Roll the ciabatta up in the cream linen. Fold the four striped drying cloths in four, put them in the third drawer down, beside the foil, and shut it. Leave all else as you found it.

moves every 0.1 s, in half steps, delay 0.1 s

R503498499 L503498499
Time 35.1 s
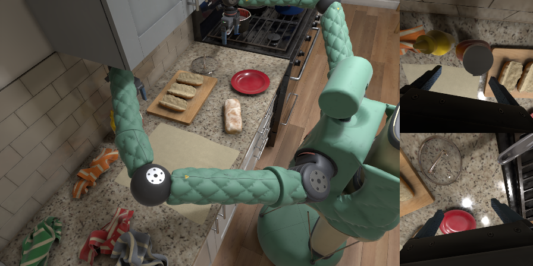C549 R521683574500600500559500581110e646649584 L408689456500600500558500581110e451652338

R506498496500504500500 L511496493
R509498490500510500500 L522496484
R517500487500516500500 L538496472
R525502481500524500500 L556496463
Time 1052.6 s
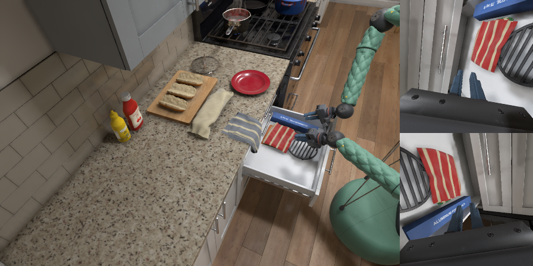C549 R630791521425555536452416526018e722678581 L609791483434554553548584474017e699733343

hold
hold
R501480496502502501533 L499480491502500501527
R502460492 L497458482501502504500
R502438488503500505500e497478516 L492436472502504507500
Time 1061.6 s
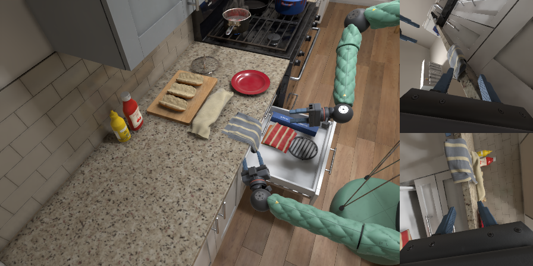C549 R583724463404521518480402504051e678665561 L533736419494500600410542494058e645703307

L507496511
L506496513
L506496513
L507496511
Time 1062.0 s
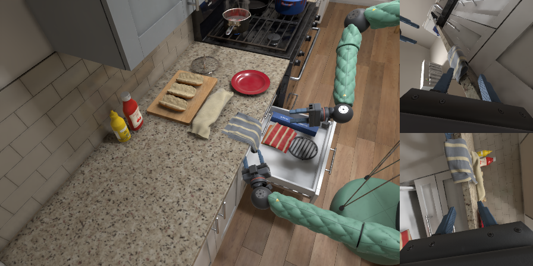C549 R583724463404521518480402504051e678665561 L534736422494500600410542495058e645704308

L507496511
L507496511
L509496511
L509496511499502502500
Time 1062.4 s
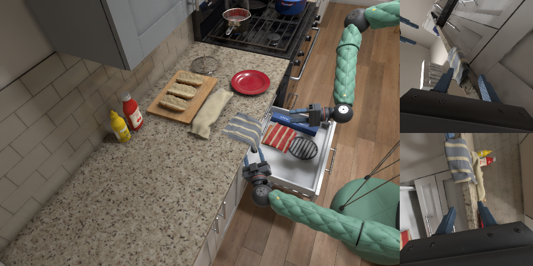C549 R583724463404521518480402504051e678665561 L535736424494500600410542494058e646704308

L509496511
L507494511
L510496509
L510496509
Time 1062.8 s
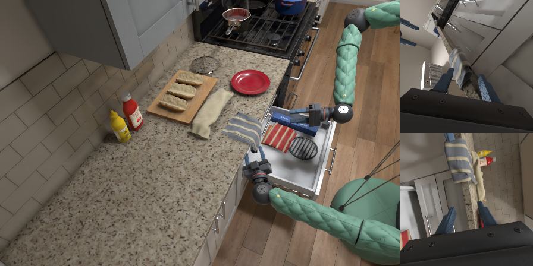C549 R583724463404521518480402504051e678665561 L536736426495500600409542495058e646705309

L509496511
L507496511
L508496509
L508496509
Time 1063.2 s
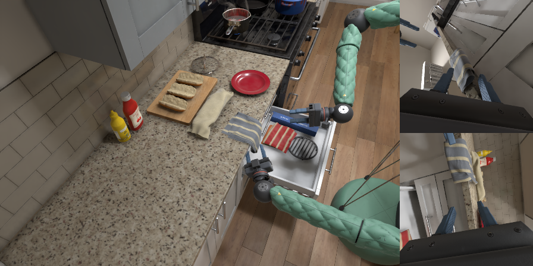C549 R583724463404521518480402504051e678665561 L538736429495500600409542495058e646705309

L510496509
L510496509
L510496509
L510496509
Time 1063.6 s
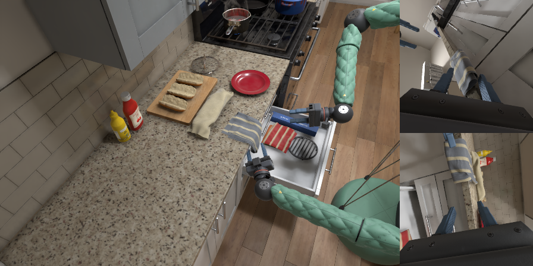C549 R583724463404521518480402504051e678665561 L539736431495500600409542495058e647706310

L510496509
hold
hold
hold
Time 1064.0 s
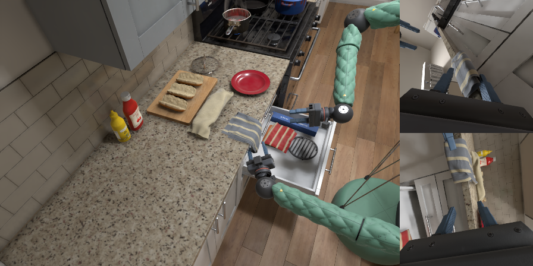C549 R583724463404521518480402504051e678665561 L540736432495500600409542495058e647706310

L507496504498498499476
L510498509499498497500
hold
hold
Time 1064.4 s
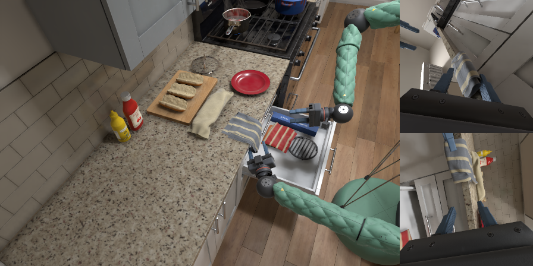C549 R583724463404521518480402504051e678665561 L541736433494500600410543494045e647706309

hold
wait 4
L504496501500500500466
hold
hold
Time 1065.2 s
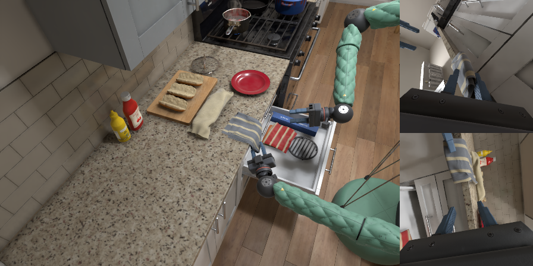C549 R583724463404521518480402504051e678665561 L541736433494500600410543494030e647706309

hold
hold
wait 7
L507494498501500496500
L510490495501498490500
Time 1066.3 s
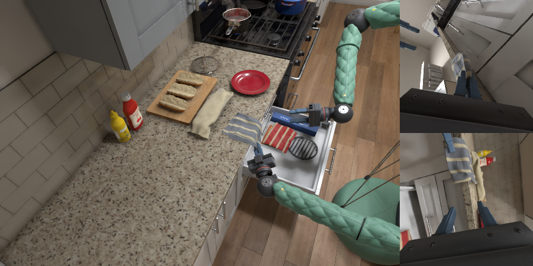C549 R583724463404521518480402504051e678665561 L541736433494500600410543494005e648706309

L516488490501498484500
L521486488501498477500
L520482490502496473500
L517480493504496474500
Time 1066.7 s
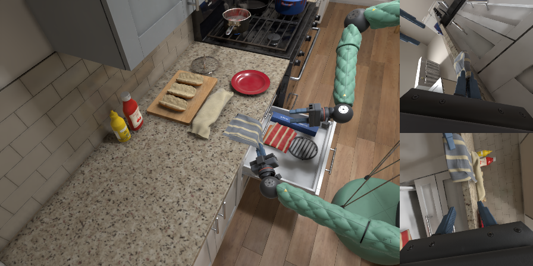C549 R583724463404521518480402504051e678665561 L544734431492500600417556493005e649703303

L511480493505498472500
L505480497503498472500
L502478501503496472500
L502474501503496472500
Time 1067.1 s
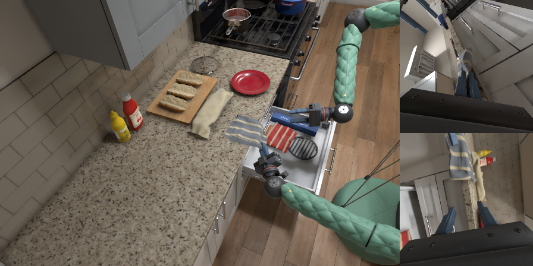C549 R583724463404521518480402504051e678665561 L546731430490500599431572493004e649700299

L504474501505498472500
L504474499505498472500
L504474501503496472500
L502474501503496472500
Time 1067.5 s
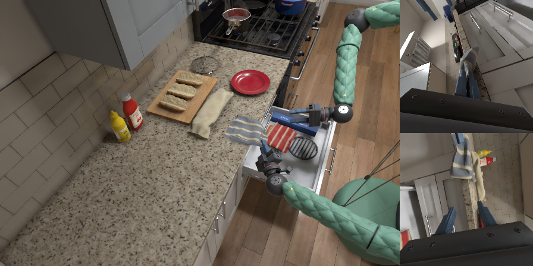C549 R583724463404521518480402504051e678665561 L546726430488499599449586494004e647696295

L502474501505498472500
L502474501505498472500
L502476501503498472500
L500476500503498472500
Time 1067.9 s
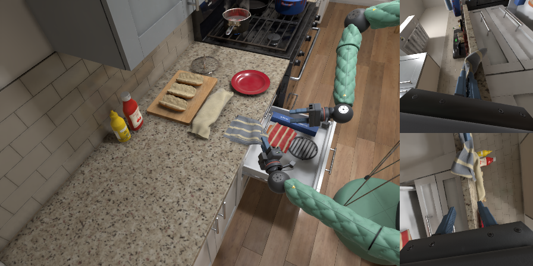C549 R583724463404521518480402504051e678665561 L546721430485500599468595496004e644691291

L499476502503498472500
L499478504502500473500
L499476504503500472500
L497476503503498472500
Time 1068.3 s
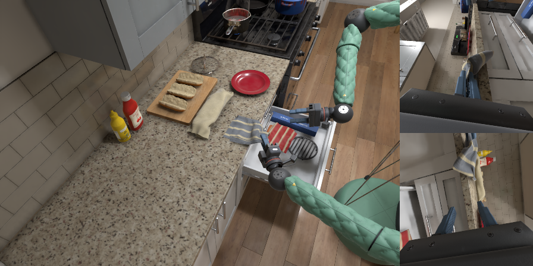C549 R583724463404521518480402504051e678665561 L545717430485501599489599497004e640685288

L494474504503498472500
L496478505503500472500
L494476504505498472500
L494476506505498472500
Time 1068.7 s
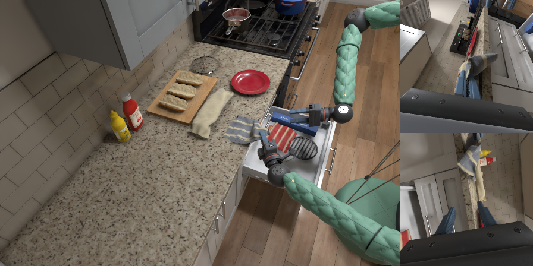C549 R583724463404521518480402504051e678665561 L543712431484502599511599500004e636680286

L494476504503500472500
L494474504503500472500
L496474507503498472500
L496474507503498472500
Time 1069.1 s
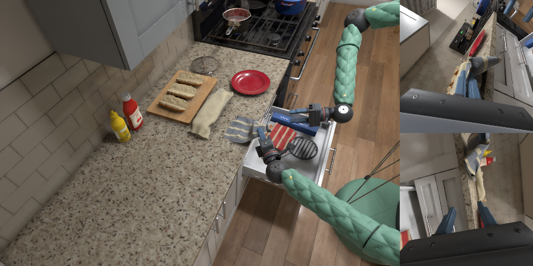C549 R583724463404521518480402504051e678665561 L542708432484503599532595502004e631674285

L494474506503498472500
L492474506503498472500
L492476506503498472500
L491474508503498472500
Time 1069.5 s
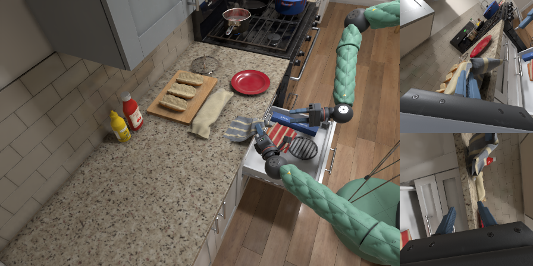C549 R583724463404521518480402504051e678665561 L539703434483505598552585505004e626668284

L491474508503500472500
L491472508503500472500
L491470508503498472500
L491470508503498472500
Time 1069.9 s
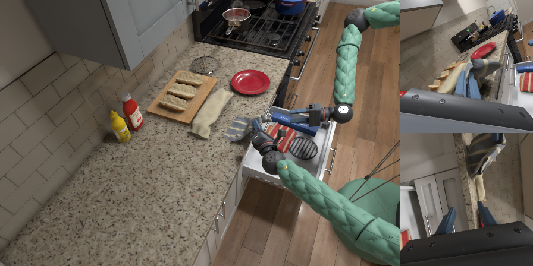C549 R583724463404521518480402504051e678665561 L537698435483506598569572507004e621661284

L491470508503498472500
L493470508502498473500
L493468508502498473500
L491466508503496472500
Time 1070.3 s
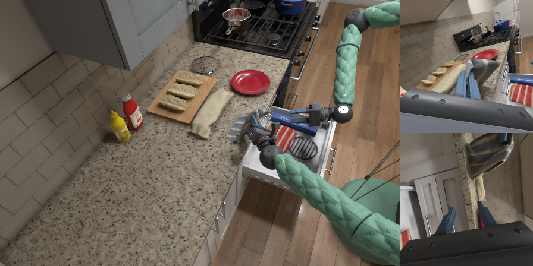C549 R583724463404521518480402504051e679665561 L534691437483508598584553510004e616654284

L491462510503494472500
L493460510503494472500
L494456511502494473500
L494456513502492473500
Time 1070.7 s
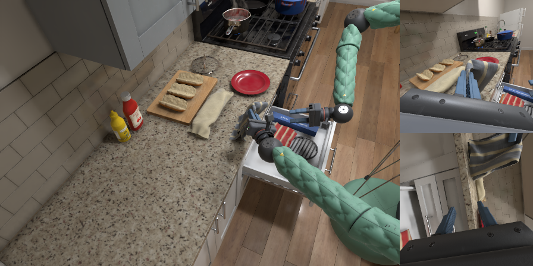C549 R583724463404521518480402504051e679665561 L532684439481510598592536514004e612647284

L496452513503492472500
L496454513502494473500
L496454513502492473500
L500456515502492475500
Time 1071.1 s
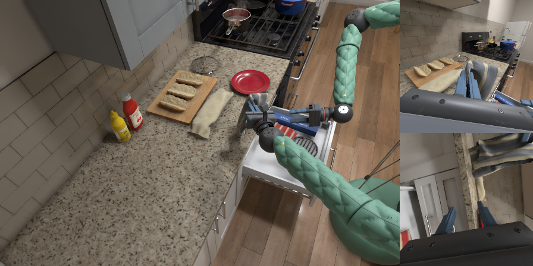C549 R583724463404521518480402504051e679665561 L530675442478512597597516520004e608638284

L503456516501492484500
L503460516499490491500
L505474512499492496500
hold
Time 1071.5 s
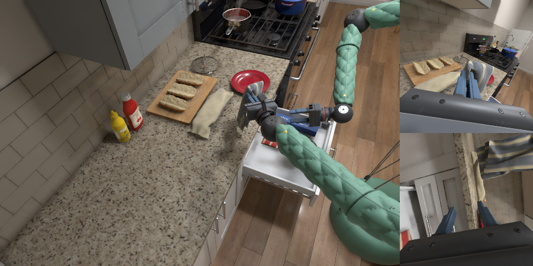C549 R583724463404521518480402504051e678665561 L530667445473515595596505527004e606632285

hold
hold
hold
hold
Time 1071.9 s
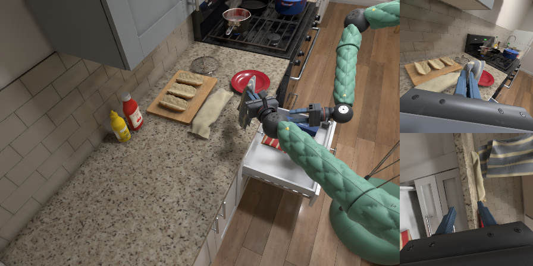C549 R583724463404521518480402504051e678665561 L530667445472515595596505527004e606632285

L505496504
hold
hold
hold
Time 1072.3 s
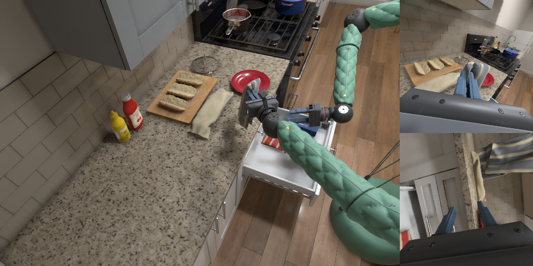C549 R583724463404521518480402504051e679665561 L530667446472515595596505527004e606632285

hold
hold
hold
hold
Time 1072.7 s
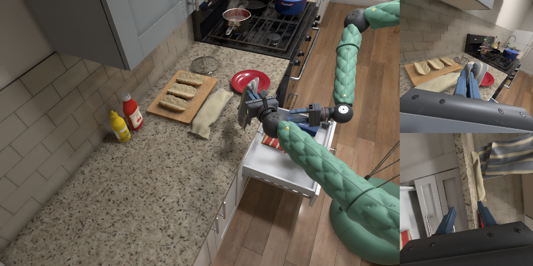C549 R583724463404521518480402504051e678665561 L530667446472515595596505527004e606632285

L506482513501496498500
L509466524499490496500
L514460530498488493500
L512462529500490494500
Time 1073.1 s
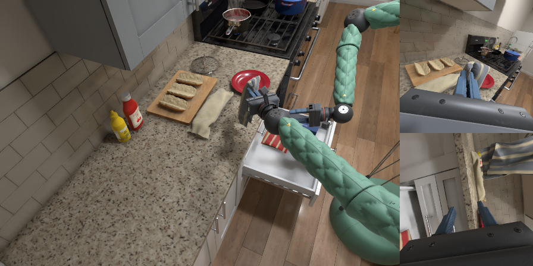C549 R583724463404521518480402504051e679665561 L531662450467516593594502533004e603628286

L512472523499492496500
L510480514499494497500
L508488507
hold
